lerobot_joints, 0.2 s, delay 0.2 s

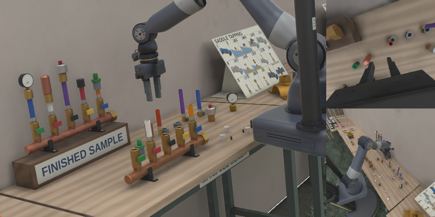R joints -28 47 68 0 65 13, 534 252 159, -1 0 -100, 25 -97 0, 38. Torso joints 507. Base. Camera -971 1297 562, 79 -57 -24, -60 -79 -13
{"j1.pos": -27.9, "j2.pos": 46.9, "j3.pos": 68.3, "j4.pos": 0.3, "j5.pos": 65.1, "j6.pos": 13.1, "grip.pos": 35, "t1.pos": 507.0, "forward.pos": 0.0, "left.pos": 0.0, "turn_left.pos": 0.0}

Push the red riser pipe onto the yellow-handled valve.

{"j1.pos": -22.6, "j2.pos": 52.7, "j3.pos": 63.5, "j4.pos": 0.0, "j5.pos": 63.9, "j6.pos": 8.0, "grip.pos": 35, "t1.pos": 507.0, "forward.pos": -0.1, "left.pos": -0.1, "turn_left.pos": 0.0}
